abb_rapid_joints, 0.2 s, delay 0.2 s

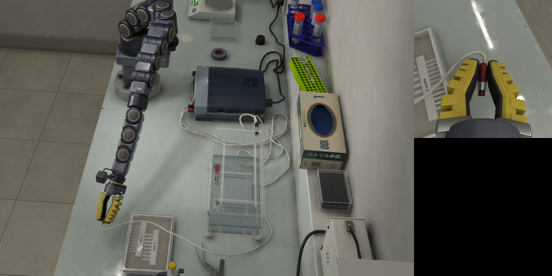R joints -56 28 35 10 -103 2 -69, 632 4 869, 75 -22 -62, -40 -90 -16, 6. Camera 1556 280 2105, -71 -1 -70, -5 100 4
MoveAbsJ [-55.9,27.9,35.3,10.3,-102.6,1.8,-69.1], vmax, fine, tool0;
g_MoveTo 5.6;

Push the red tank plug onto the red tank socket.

MoveAbsJ [-56.9,25.6,36.0,10.9,-102.1,-0.1,-69.0], vmax, fine, tool0;
g_MoveTo 0.1;
